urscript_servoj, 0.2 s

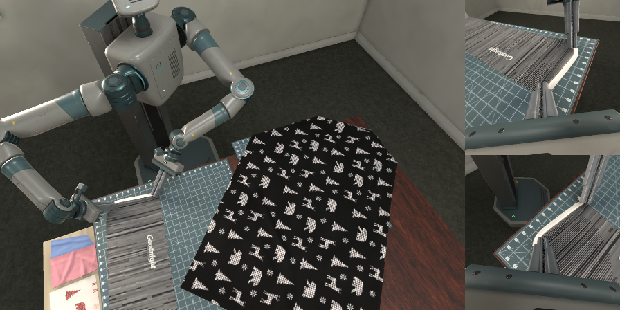R joints 90 133 -113 116 113 -74 -106, 119 -552 24, 10 53 -84, 98 -18 0, 2. L joints 73 -20 -109 99 40 -36 42, 252 -427 23, -13 -76 -64, -98 17 0, 4. Torso joints 628. Camera 822 -802 1177, -25 50 -83, 91 42 -2
servoj([1.5622, 2.3182, -1.9788, 2.0226, 1.9762, -1.2979, -1.8485]) # right
rq_move(252) # right
servoj([1.2705, -0.3494, -1.9044, 1.7304, 0.7008, -0.6344, 0.7266]) # left
rq_move(247) # left
set_torso([0.628])

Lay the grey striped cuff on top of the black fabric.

servoj([1.5684, 2.3258, -1.8584, 2.0014, 2.0981, -1.3858, -1.8479]) # right
rq_move(255) # right
servoj([1.3105, -0.3259, -1.8315, 1.7635, 0.6839, -0.6326, 0.7295]) # left
rq_move(255) # left
